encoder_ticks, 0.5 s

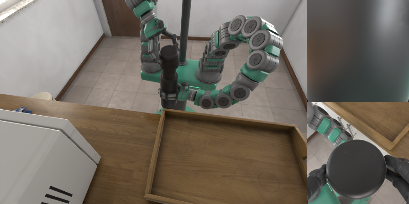R joints -10 -4 0 24 31 26 47, 423 20 240, 25 55 -80, 80 -58 -15, 80, tips 0 -51 146, 12 46 147, -12 46 147. L joints 13 10 17 34 46 24 -64, 411 -10 14, -10 -100 0, -100 10 0, 53, tips 0 38 144, 12 -32 145, -12 -32 145. Camera 997 186 663, -57 -26 -78, -33 94 -7
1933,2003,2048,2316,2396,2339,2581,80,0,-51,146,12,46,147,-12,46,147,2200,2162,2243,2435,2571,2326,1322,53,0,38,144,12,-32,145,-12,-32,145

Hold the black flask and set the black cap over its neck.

1906,1982,2051,2345,2388,2296,2533,65,0,-34,145,12,33,146,-12,33,146,2200,2159,2241,2435,2573,2326,1326,38,0,7,136,12,-9,139,-12,-9,139
